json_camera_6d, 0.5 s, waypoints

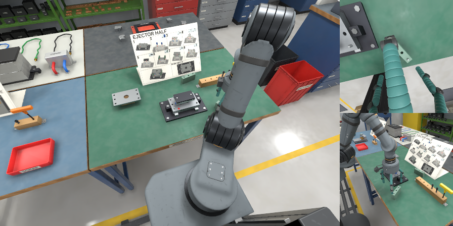R 285 -38 843, 0 56 83, 67 -61 42, 128. Base. Camera 748, 0 -57 -82
{"arm": {"position": [0.285, -0.038, 0.843], "rotation": [-0.743, -0.551, 0.380, 0.669, -0.615, 0.417], "gripper": 0.128}, "base": [0.000, 0.000, 0.000]}

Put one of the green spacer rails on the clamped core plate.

{"arm": {"position": [0.282, -0.014, 0.874], "rotation": [-0.746, -0.548, 0.379, 0.666, -0.616, 0.420], "gripper": 0.128}, "base": [0.000, 0.000, 0.000]}
